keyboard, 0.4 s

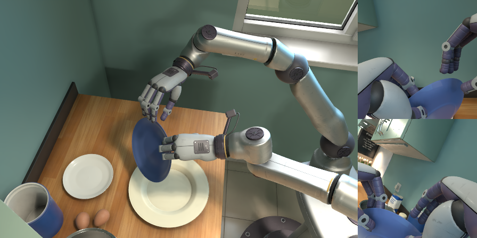R -36 703 539, -27 78 -56, -62 -59 -51, 30, tips 17 26 136, 24 74 138, 5 72 137, -14 74 134. L -5 741 464, -56 74 36, 83 46 32, 0, tips 17 -42 136, 23 -58 138, 6 -56 136, -12 -55 133. Camera 982, 3 80 60, 100 -3 0

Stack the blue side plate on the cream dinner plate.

R> d2 r8 w5 x1 thumb 0 2 0
